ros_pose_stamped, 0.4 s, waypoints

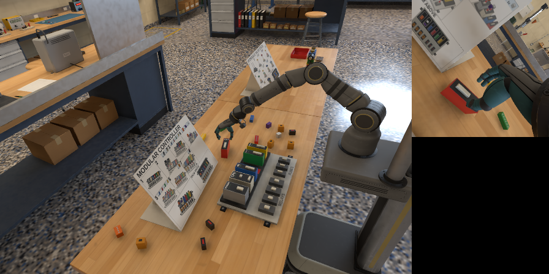R 644 84 99, 0 0 -100, 97 25 0, 46, tips 13 10 104, 18 69 106, 3 68 105. Base. Camera 213 1042 889, 40 -70 -60, -89 -44 -7
pose: {position: {x: 0.6444, y: 0.0835, z: 0.0988}, orientation: {x: 0.614, y: 0.789, z: -0.001, w: 0.001}}
gripper: {position: 0.0457}
thumb: {thumb_x: 0.0129, thumb_y: 0.0101, thumb_z: 0.1041}
index: {index_x: 0.0182, index_y: 0.0686, index_z: 0.1056}
middle: {middle_x: 0.0030, middle_y: 0.0682, middle_z: 0.1052}
base: {forward: 0.0000, left: 0.0000, turn_left: 0.000}

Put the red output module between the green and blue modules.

pose: {position: {x: 0.6418, y: 0.0841, z: 0.0646}, orientation: {x: 0.617, y: 0.787, z: -0.001, w: 0.001}}
gripper: {position: 0.0441}
thumb: {thumb_x: 0.0130, thumb_y: 0.0121, thumb_z: 0.1041}
index: {index_x: 0.0182, index_y: 0.0671, index_z: 0.1056}
middle: {middle_x: 0.0030, middle_y: 0.0667, middle_z: 0.1052}
base: {forward: 0.0001, left: -0.0002, turn_left: 0.000}
